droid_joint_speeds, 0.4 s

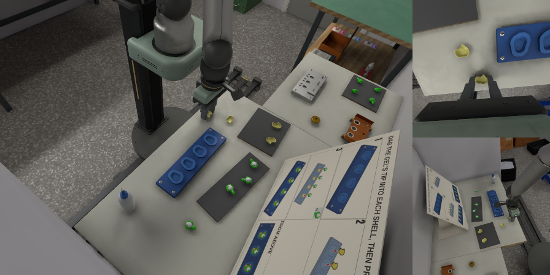R joints 16 18 -18 135 12 28 -42, 335 -184 18, 0 0 -100, -3 -100 0, 28. Torso joints 463. Base. Camera 601 -662 636, -28 52 -81, 80 59 10

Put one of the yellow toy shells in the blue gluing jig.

[-0.06, -0.12, -0.06, -0.02, -0.09, 0.13, 0.08, 0.78, 0.000, 0.000, 0.000, 0.000]
